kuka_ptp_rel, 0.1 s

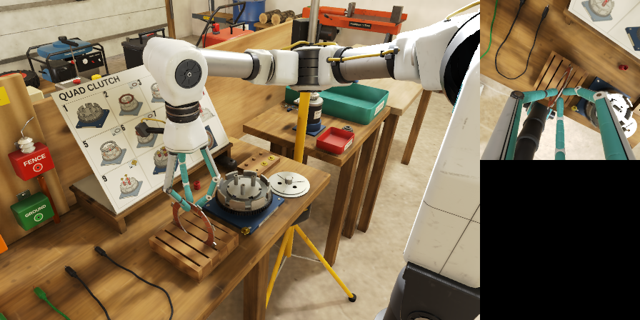R joints 68 23 -69 98 -110 104 -18, 460 12 121, 0 0 -100, -5 -100 0, 12, tips 0 -12 199, 10 6 199, -11 6 199. Torso joints 431. Base. Camera 59 414 591, 48 -69 -54, -82 -57 0

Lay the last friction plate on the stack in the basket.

PTP_REL {A1 0.11, A2 0.02, A3 -0.14, A4 -0.01, A5 0.09, A6 -0.10, A7 0.05}
GRIP(11.4)
